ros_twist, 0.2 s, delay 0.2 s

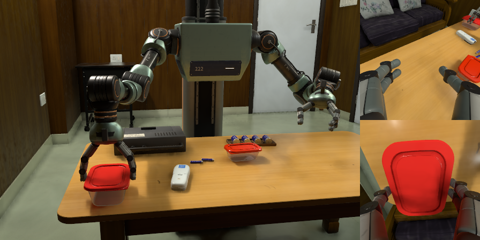R 660 -444 61, 12 0 -99, 5 100 1, 115, tips 0 -67 146, 12 65 147, -12 65 147. L 540 237 146, 63 -53 -56, -64 -77 0, 79, tips 0 48 145, 12 -47 146, -12 -48 147. Base. Camera 1500 -384 420, -96 16 -24, 16 99 0

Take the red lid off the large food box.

right_twist: {linear: {x: 0.000, y: 0.000, z: 0.000}, angular: {x: 0.00, y: 0.00, z: 0.00}}
right_gripper: {position: 0.107}
right_thumb: {thumb_x: 0.000, thumb_y: 0.033, thumb_z: 0.010}
right_index: {index_x: 0.000, index_y: -0.024, index_z: 0.005}
right_middle: {middle_x: 0.000, middle_y: -0.007, middle_z: 0.005}
left_twist: {linear: {x: 0.000, y: 0.000, z: 0.000}, angular: {x: 0.00, y: 0.00, z: 0.00}}
left_gripper: {position: 0.079}
left_thumb: {thumb_x: 0.000, thumb_y: 0.000, thumb_z: 0.000}
left_index: {index_x: 0.000, index_y: 0.000, index_z: 0.000}
left_middle: {middle_x: 0.000, middle_y: 0.000, middle_z: 0.000}
cmd_vel: {linear: {x: 0.000, y: 0.000}, angular: {z: 0.00}}
